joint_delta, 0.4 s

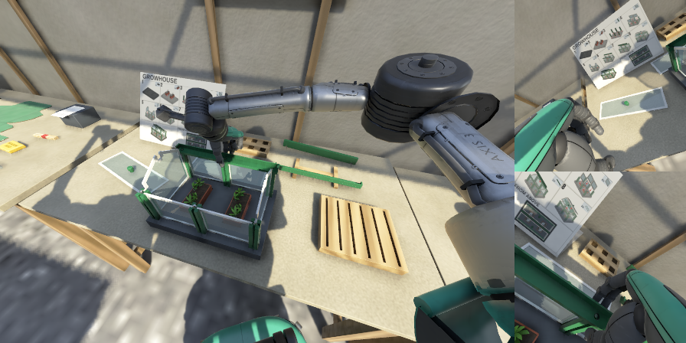R joints 109 20 -104 93 64 -88 104, 560 -38 155, 0 -1 -100, 87 -50 0, 35, tips 15 22 125, 24 71 126, 6 71 125, -10 41 62, -21 40 56. L joints 66 69 -21 87 83 -91 -11, 520 440 318, 0 0 -100, -94 34 0, 19, tips 15 -23 124, 15 -70 125, 7 -44 74, -10 -40 66, -21 -39 59. Torso joints 239. Base. Head -14 37. Camera 141 -21 495, 69 -20 -69, -25 -97 3

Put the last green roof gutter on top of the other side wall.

R508502509502508490493499t500500500i500501500m500500500r500500503l500500503 L500500500500500500500499t500500499i500500500m500500500r500500500l501501500 B500500500
